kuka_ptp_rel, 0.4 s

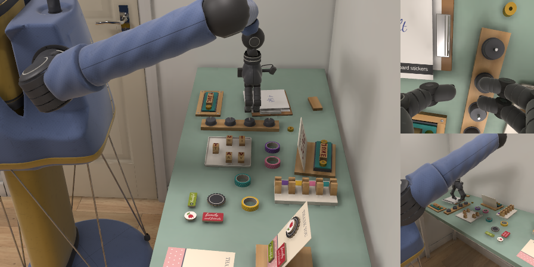R joints 116 12 -112 106 -68 21 -89, 673 82 64, -2 0 -100, 5 -100 0, 32, tips 0 -28 158, 15 26 161, -15 26 160. Torso joints 524. Base. Camera 575 -1554 985, -4 84 -53, 100 3 -4

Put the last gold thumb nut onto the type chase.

PTP_REL {A1 -2.06, A2 1.87, A3 -2.46, A4 -11.04, A5 -1.80, A6 1.36, A7 10.35}
GRIP(31.5)
